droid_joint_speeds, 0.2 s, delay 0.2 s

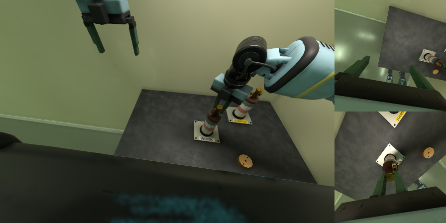R joints 105 39 -84 108 -88 96 108, 444 -162 211, 0 0 -100, -62 -78 0, 22. L joints 142 36 -107 86 119 -98 48, 484 217 395, 0 0 -100, 0 -100 0, 110. Torso joints 489. Base. Camera 126 10 555, 61 8 -79, 13 -99 0

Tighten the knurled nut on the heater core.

[0.00, 0.00, 0.00, 0.00, 0.00, 0.00, 0.00, 0.67, 0.00, 0.00, 0.00, 0.00, 0.00, 0.00, 0.00, 0.00, 0.000, 0.000, 0.000, 0.00]
